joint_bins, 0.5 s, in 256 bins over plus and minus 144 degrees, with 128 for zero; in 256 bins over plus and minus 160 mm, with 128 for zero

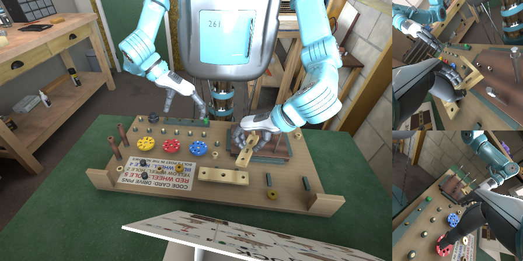R joints 35 20 -22 105 62 -98 -43, 434 -113 940, 0 0 -100, 10 100 0, 96, tips 15 -12 123, 21 106 124, 4 106 125. L joints 56 12 -38 58 74 -94 -84, 512 94 888, 0 -2 -100, 36 93 -2, 20, tips 16 -31 124, 23 -65 125, 7 -68 125. Torso joints 343. Base. Camera 925 5 1306, -74 -12 -66, -14 99 -3

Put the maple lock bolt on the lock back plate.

128 128 128 128 128 128 128 255 128 128 128 128 128 128 128 128 128 133 127 116 123 137 124 114 14 128 128 128 128 128 128 128 128 128 128 128 128 128
